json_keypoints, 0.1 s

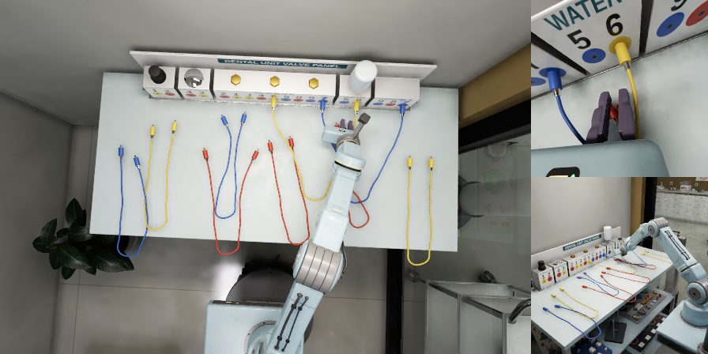R 778 -206 48, 75 -11 -65, -16 -99 -1, 12. Base. Camera 494 35 1264, 9 1 -100, 5 -100 0
{"arm": {"points": [687.2, -192.6, 125.9, 780.1, -190.2, 48.3, 775.0, -222.1, 47.9]}, "base": [0.0, 0.0, 0.000]}

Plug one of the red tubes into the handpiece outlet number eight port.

{"arm": {"points": [694.1, -193.2, 107.7, 787.1, -190.9, 30.3, 782.0, -222.8, 29.9]}, "base": [0.2, 0.0, 0.000]}
